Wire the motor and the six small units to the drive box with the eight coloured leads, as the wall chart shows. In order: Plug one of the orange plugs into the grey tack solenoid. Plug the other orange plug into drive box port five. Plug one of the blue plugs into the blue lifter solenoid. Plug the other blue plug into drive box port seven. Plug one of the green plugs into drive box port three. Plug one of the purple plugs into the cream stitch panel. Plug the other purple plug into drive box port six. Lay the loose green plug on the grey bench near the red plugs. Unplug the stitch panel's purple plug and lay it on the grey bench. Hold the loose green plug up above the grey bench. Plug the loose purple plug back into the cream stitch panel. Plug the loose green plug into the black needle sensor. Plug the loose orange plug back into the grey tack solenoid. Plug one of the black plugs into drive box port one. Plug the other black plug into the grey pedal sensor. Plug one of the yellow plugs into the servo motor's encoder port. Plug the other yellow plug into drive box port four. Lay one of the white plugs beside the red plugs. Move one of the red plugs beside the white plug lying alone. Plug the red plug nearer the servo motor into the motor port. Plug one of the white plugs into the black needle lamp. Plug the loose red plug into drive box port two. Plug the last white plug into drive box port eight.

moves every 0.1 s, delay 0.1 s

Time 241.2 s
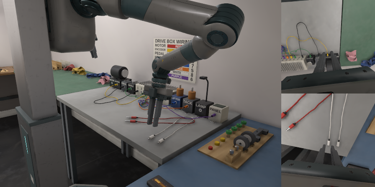C516 R513599462485598484572500431023e558495406 L411544647517597517428501569022e317469620

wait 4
R500500498 L500499498
hold
hold
R500500498
hold
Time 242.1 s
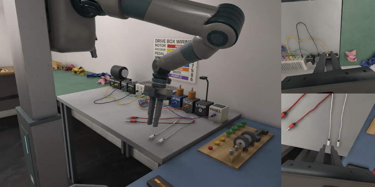C516 R513599461485598484572500431023e558495405 L411544647517597517428501569022e317469620

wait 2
R500508499500499500500
R499517498500497500500
R499527498500496500500
R499532498500496500500
R500530498501497500500
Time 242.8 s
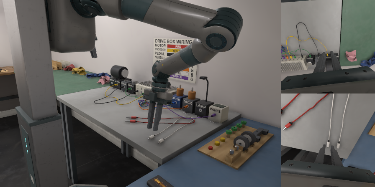C516 R513605461486598484574500433023e558497407 L411544647517597517428501569022e317469620

R500526498e500510508
R500518499e500507508
R499512499e501504506
R499506500500500500500e500504504
R499503499
